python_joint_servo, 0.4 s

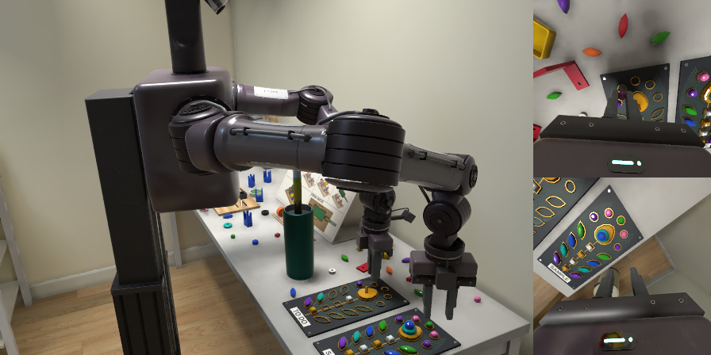R joints 99 51 -117 95 -69 3 61, 493 -291 915, 0 0 -100, 95 -31 0, 29. L joints 84 3 -111 75 -68 -1 -17, 465 -26 847, -1 1 -100, -1 -100 -1, 13. Torso joints 781. Base. Camera 96 -957 1460, 11 94 -33, 99 -13 -5
right.servo_j([1.720, 0.893, -2.047, 1.655, -1.202, 0.058, 1.063])
right.gripper.move(0.029)
left.servo_j([1.464, 0.050, -1.941, 1.311, -1.187, -0.010, -0.297])
left.gripper.move(0.013)
torso.move(0.781)
base.move(0.000, 0.000, 0.000)

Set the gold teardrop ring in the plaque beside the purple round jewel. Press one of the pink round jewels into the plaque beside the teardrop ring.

right.servo_j([1.727, 0.906, -2.054, 1.634, -1.202, 0.072, 0.986])
left.servo_j([1.451, 0.039, -1.950, 1.288, -1.174, -0.014, -0.305])
left.gripper.move(0.000)
